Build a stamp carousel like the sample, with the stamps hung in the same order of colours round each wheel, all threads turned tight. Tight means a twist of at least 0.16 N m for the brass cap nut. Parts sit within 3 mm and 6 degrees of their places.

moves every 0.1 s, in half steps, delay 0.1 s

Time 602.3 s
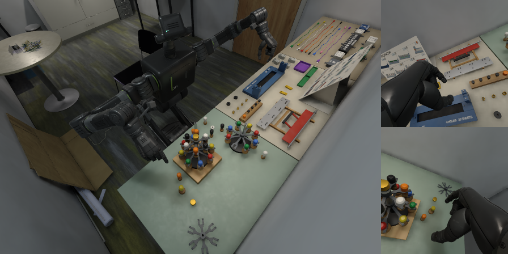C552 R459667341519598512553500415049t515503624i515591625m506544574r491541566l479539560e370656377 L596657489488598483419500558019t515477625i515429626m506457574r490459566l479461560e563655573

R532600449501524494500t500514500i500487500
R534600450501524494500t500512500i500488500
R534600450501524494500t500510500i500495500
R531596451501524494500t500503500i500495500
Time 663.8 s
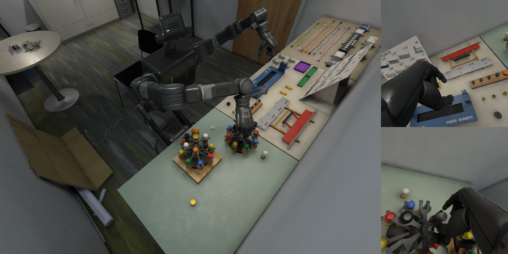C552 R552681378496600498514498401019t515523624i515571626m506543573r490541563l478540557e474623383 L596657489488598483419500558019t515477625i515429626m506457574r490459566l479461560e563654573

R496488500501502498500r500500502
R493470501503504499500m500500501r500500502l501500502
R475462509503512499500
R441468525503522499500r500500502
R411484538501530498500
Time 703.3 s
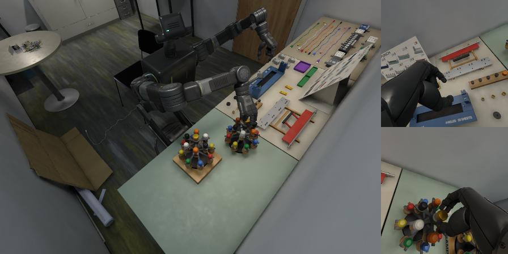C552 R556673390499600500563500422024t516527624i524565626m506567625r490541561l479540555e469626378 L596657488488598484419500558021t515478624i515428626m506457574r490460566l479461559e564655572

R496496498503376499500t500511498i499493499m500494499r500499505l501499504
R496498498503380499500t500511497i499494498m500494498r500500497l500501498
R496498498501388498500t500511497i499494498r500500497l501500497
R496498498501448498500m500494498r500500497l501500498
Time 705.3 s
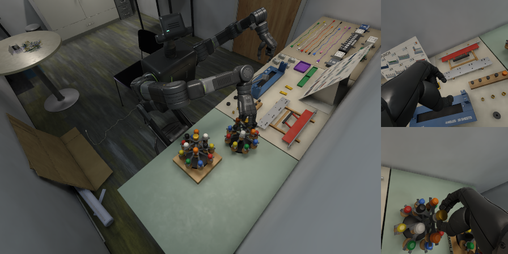C552 R556673389500600500539500408026t515526624i524566626m506568626r490542557l478542551e472624381 L596657488488598484419500559021t515478624i515428626m506457574r490460566l479461559e563654573

R497498501500374500500t501507499i499495499m500496499l501497508
R496498498503376499500t500502500i500498500m500498500r500499508l501498507
R496496498503380499500t500501500i500498500m500499500
R497496496502394496500t500505499i500496499m500497499r500501500
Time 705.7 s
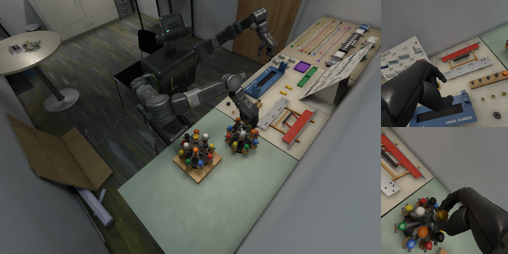C552 R556673389498600500594501465023t515528625i524565626m506567626r490540566l479539559e459632369 L596657488488598484419500559021t515478624i515428626m506457574r490460566l479461559e563654573

R498496499500460496500t500510497i499493498m500495498r500500497l500500498
R498498499501540498500t500512497i499493498m500495498
R497496501500596500500r500500497l501500497
R498496499500618500500r500500497l501501497
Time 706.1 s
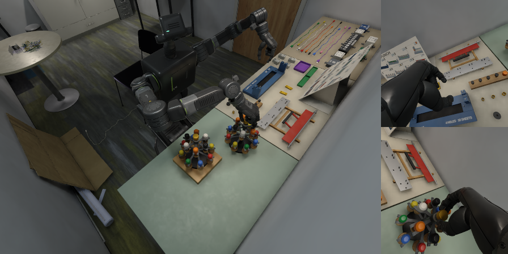C552 R556673390499600500591501459020t514529624i524564626m506566625r490540563l479539557e460631369 L596657488488598484419500559021t515478624i515428626m506457574r490460566l479461559e563654573

R498496499498624499500m500495498r500500497
R498496499498628499500t502509497r500500497l500500498
R498496499498628499500t502509498r500500497l500500498
R498496499500628500500m499496499l500500498
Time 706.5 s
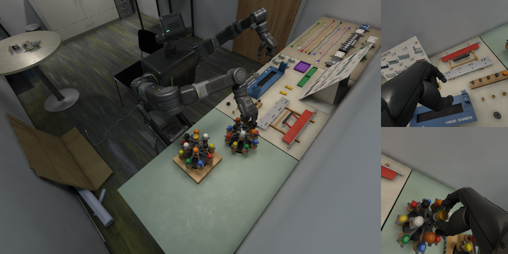C552 R556673389500600500531500405020t514529624i524563626m507565625r490540559l479539554e474624382 L596657488488598484419500558021t515478624i515428626m506457574r490460566l479461559e563654573

R497496501500624500500t502509498r500501498l500501498
R497498501500622500500t503510498
R496498503497572501500t501505499i499498499m500498499
R495498502497488501500t500499500i500499500m501500500r500499501l500499501
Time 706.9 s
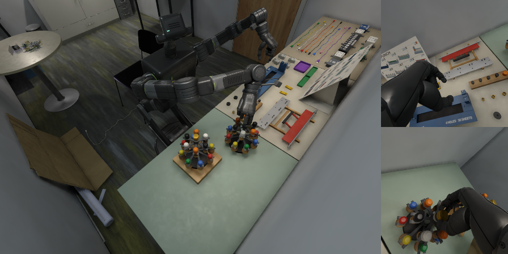C552 R556673389500600500459500409020t514529624i524564626m506566625r491541558l479540552e489628398 L596657488488598484419500559021t515478624i515428626m506457574r490460566l479461559e563654573

R496496500500414500500t500498500i500501500m501501500
R494496499503380499500t500497500e417466421
R496498500503374499500t499498500i500502500m500502500e413486417
R496500500500374500500t500497500i500503500m500503500
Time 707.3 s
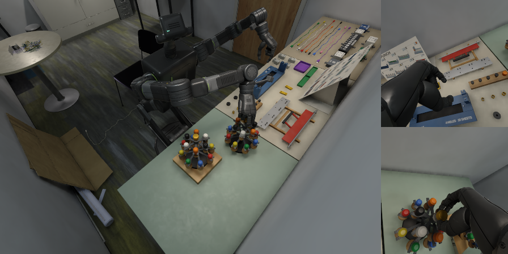C552 R556673389499600500523500403025t514526624i524566626m507567625r491540559l479539553e476623385 L595657488489598484419500559021t515478624i515428626m506457574r490460566l479461559e564654573

R497498501501374498500t501501500i499498500m500499500r499500507l500500506
R497498501501372498500t501506499i499495499m500496499
R496498500501376498500t501502500i500497500m500498500
R496498498501380498500t500501500i500498499r500501502
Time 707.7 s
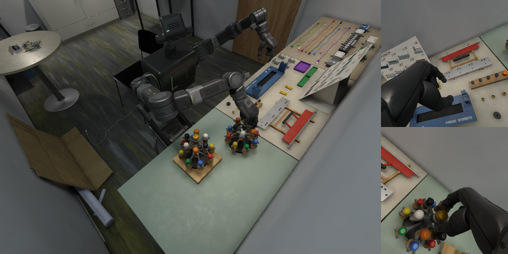C552 R556673390499600500587501452022t515528624i524565626m507566625r490540565l478539559e461629371 L596657488488598484419500559021t515478624i515428626m506457574r490460566l479461559e563654573

R496498498501406498500t500504499i500496499m500498499r500501500
R498498499501478498500t500509498i499494498m499496498r500500497l501500497
R497498501501552498500t501511497i499493498m499495498r500500497
R499496502500602500500r500500497
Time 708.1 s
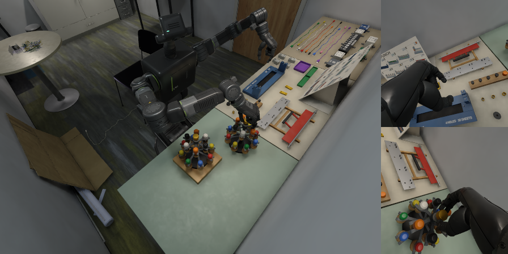C552 R556673389499600500594501465020t514529624i524564625m506565624r490540563l479539557e458633368 L596657488488598484419500559021t515478624i515428626m506457574r490460566l479461559e563654573

R498496499500620500500m500496499r500500497l501501498
R498496499498626499500l501501498
R498496499498626499500r500500497l500501498
R498496499498628499500
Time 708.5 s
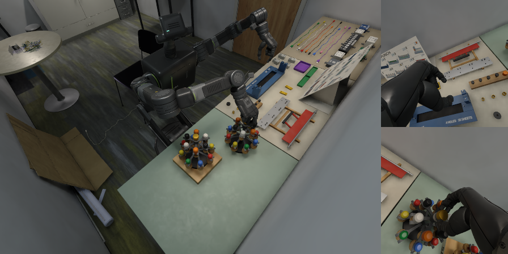C552 R556673389500600500548500412020t514529624i524564625m506565625r490540560l479540555e470625379 L596657488488598484419500558021t515478624i515428626m506457574r490460566l479461559e563654573

R498498499500628500500r500501497l500500498
R497498501500626500500
R497498501499622502500r500501498l500501498
R497496501499590502500e563518582
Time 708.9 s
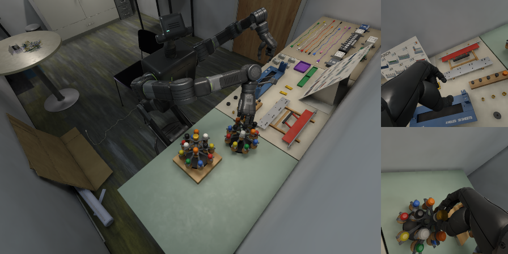C552 R556673389500600500467500406020t514529624i524563625m506565625r490541558l479541552e487627395 L596657488488598484419500559021t515478624i515428626m506457574r490460566l479461559e564654573

R496496503500546500500
Rt503510498r500501499l500501499
hold
R497496501500500500500
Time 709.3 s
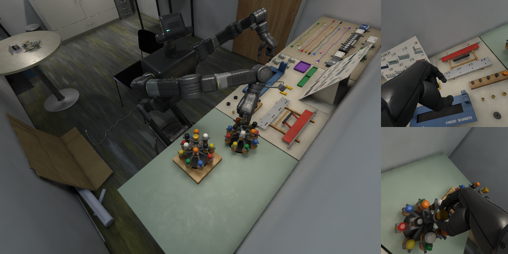C552 R556673389500600500449500414020t515529624i524564625m506565625r490542557l478542551e491627401 L596657488488598484419500559021t515478624i515428626m506457574r490460566l479461559e563654573

Rr500501499
hold
R496498500500486500500t501506499i499496499m500497499
R496498500500448500500t500501500i500499500m500499500e471492457
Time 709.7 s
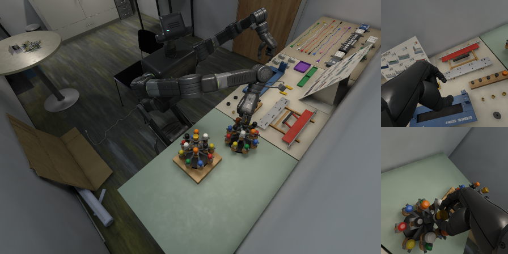C552 R556673389500600500451500413020t515530624i524564625m506566625r490543556l478542551e490627400 L596657488488598484419500559021t515478624i515428626m506457574r490460566l479461559e563654573

R496498500500408500500t500499500i500501500m500501500r500499501
R496498500500382500500t500499500i500501500m500502500
R496498500500376500500t500498500i500502500m500502500
R496498500502374501500t500498500i500503500m500503500
